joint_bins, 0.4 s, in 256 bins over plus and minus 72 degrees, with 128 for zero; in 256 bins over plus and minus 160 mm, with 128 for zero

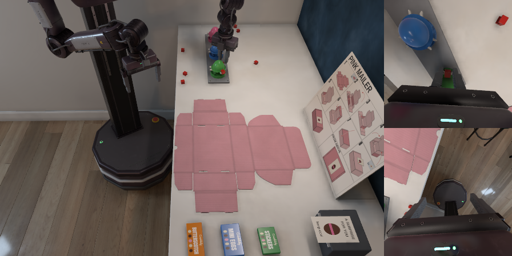R joints 3 -2 -36 110 -1 -113 37, 375 1 985, 0 0 -100, 0 -100 0, 110. L joints 4 89 -52 107 -44 -14 42, 268 442 863, 0 0 -100, 86 50 0, 23. Torso joints 869. Base. Camera 1199 -264 1698, -57 33 -75, 50 86 -1

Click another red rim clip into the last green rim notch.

128 128 128 128 128 128 128 255 131 136 132 147 120 125 130 78 128 128 128 128
